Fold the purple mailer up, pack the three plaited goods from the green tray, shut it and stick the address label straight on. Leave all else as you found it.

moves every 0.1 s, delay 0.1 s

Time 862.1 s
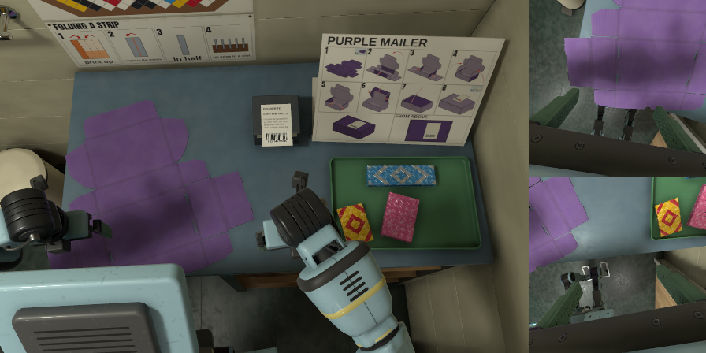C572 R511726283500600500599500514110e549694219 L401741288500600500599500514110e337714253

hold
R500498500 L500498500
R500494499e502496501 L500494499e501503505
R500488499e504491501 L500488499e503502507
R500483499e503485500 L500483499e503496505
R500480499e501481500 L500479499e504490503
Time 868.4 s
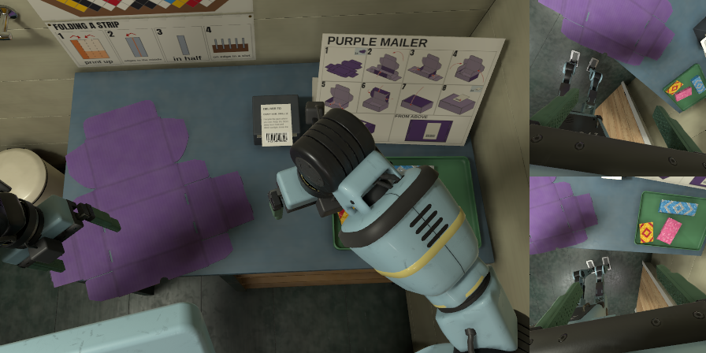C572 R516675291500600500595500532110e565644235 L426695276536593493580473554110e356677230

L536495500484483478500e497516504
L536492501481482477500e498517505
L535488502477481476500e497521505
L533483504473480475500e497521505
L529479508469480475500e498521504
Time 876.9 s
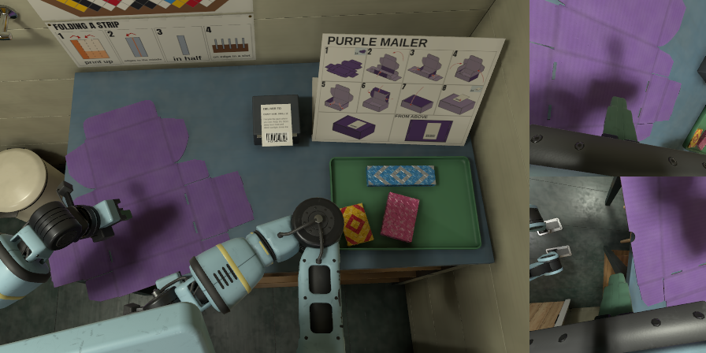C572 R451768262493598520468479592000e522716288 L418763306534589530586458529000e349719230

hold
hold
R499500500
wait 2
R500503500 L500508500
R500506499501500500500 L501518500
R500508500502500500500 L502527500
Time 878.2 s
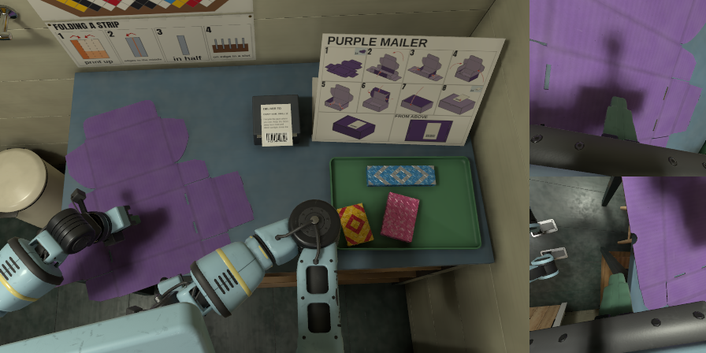C572 R450773262492597524469475591000e521719287 L419780306534589530586458529000e351727230

R501509500502500501500 L500509500
R500510500502500501500 L499507499
R500510500502500501500 L500507495
R500509501502500501500 L500506490
R500509500503500501500 L500506483
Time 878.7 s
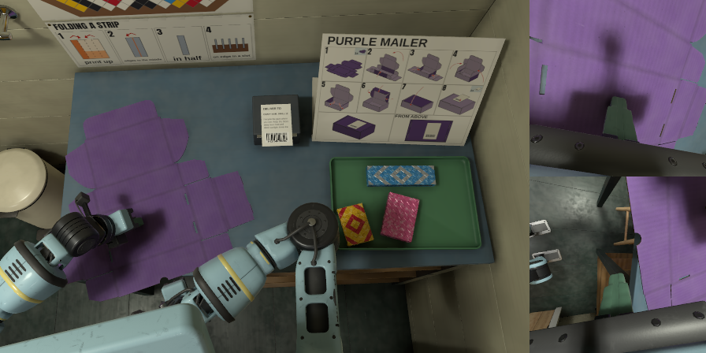C572 R451779262490595529469469590000e521723287 L419784305534589531586457529000e350729228

R499509500 L500506480
R499507500502500501500 L500507483
R500504500 L501507488
L500507492
hold
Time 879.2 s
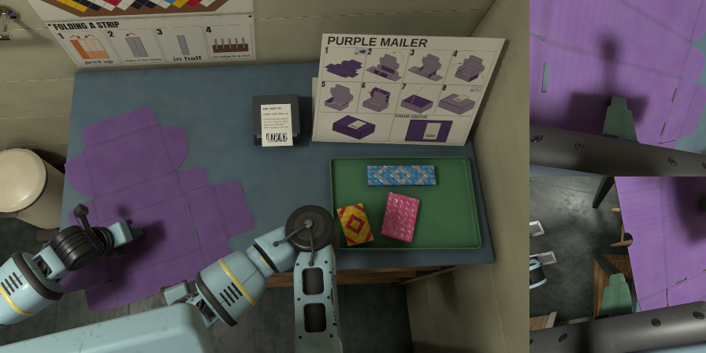C572 R451782262489594532470466589000e521726286 L419784299534589531586457529000e347730225

hold
hold
R499509506502500500500 L500510497
R499518511504500501500 L500514497
R498521511504499502500
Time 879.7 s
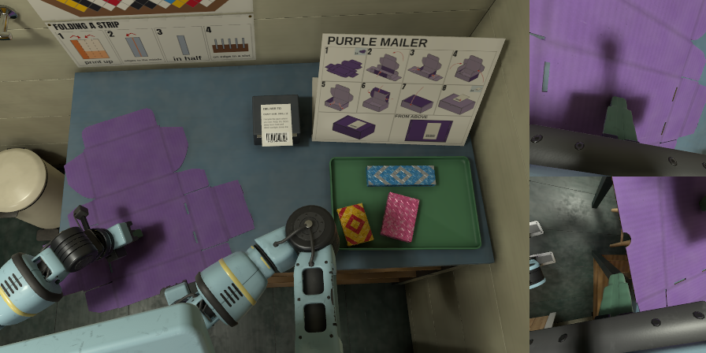C572 R451784263489593534470465588000e521726286 L419784298534589531585457529000e347730225

R497517510504499502500e500506498 L500514497
R497509509504500502500e498502499
R497501508504500502500
R498493506505500502500
R498487505506500502500
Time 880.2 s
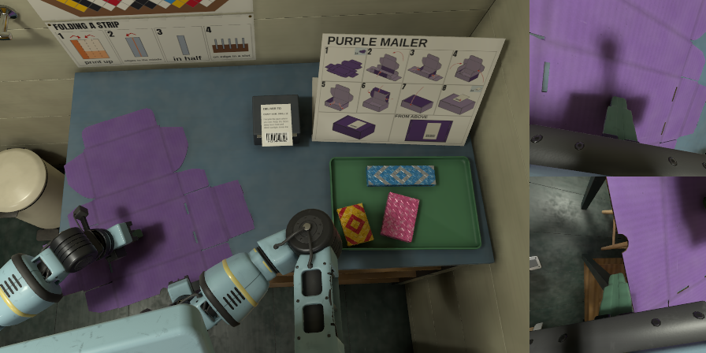C572 R449790268485590542470456585000e522729285 L419784298535588532585456529000e346730225

R498483506507500502500
R497481509508500503500
R496481512508501503500
R495482515508501503500
R494484517507500502500
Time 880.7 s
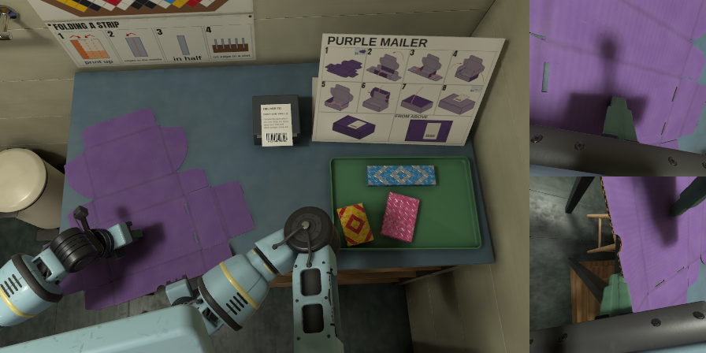C572 R448781271481583553473444578000e520725286 L419784298534588532585456529000e346730225

R493487519505500501500
R493490519e502487503
R493491519499500500500
R493492520497500499500
R493495521495500498500
